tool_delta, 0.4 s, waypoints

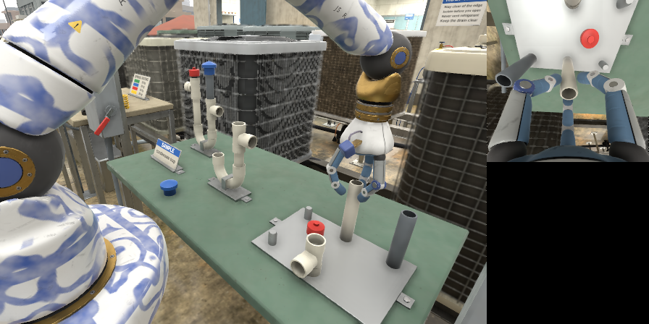R 228 283 471, -1 100 0, -30 0 95, 29, tips 0 -20 147, 22 13 146, -20 12 146. Base. Camera 413, 0 43 90, 100 -1 0

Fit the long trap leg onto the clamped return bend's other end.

R500499493500500500479t500508500i496497500m506496500 B500500500
